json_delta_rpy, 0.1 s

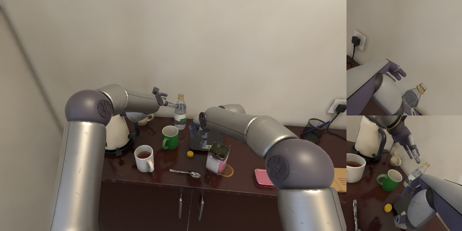R 627 133 141, 2 5 -100, 70 71 5, 23, tips 16 20 137, 25 82 138, 6 37 99, -11 30 88. L 761 316 207, 68 -57 -45, -61 -79 8, 90, tips 17 2 137, 27 -104 138, 6 -105 138, -17 -105 134. Camera 51 30 726, 73 28 -62, 35 -94 0

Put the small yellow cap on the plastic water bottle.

{"right": {"position": {"x": 6.1, "y": 10.3, "z": -19.3}, "rotation": {"roll": -0.5, "pitch": 0.5, "yaw": 2.1}, "grip": 0.21}, "left": {"position": {"x": 5.1, "y": -0.5, "z": -14.0}, "rotation": {"roll": 1.2, "pitch": -0.3, "yaw": 0.8}}}
